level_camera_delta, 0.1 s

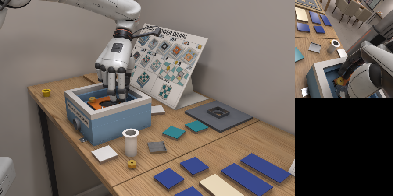R -83 388 873, 0 100 0, -26 0 -97, 26, tips 22 42 176, 33 89 177, 9 90 178, -14 61 80, -32 59 73. Base. Camera 492, 0 41 91, 100 -1 0

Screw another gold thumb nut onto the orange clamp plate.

R501477498506490499514t500494500i500508501m500507500r500498506l501498507 B500500500
